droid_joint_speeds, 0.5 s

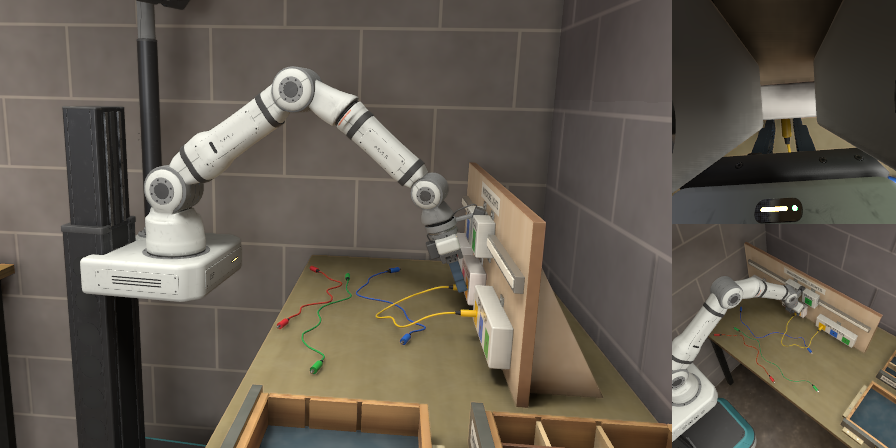R joints 5 48 83 11 30 -19, 763 -40 68, 35 6 -93, 11 -99 -2, 25. Torso joints 515. Base. Camera 730 -1375 476, -18 96 -21, 98 19 2

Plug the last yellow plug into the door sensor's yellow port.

[-0.01, -0.01, 0.00, -0.01, 0.00, 0.02, 0.76, 0.000, 0.000, 0.000, 0.000]
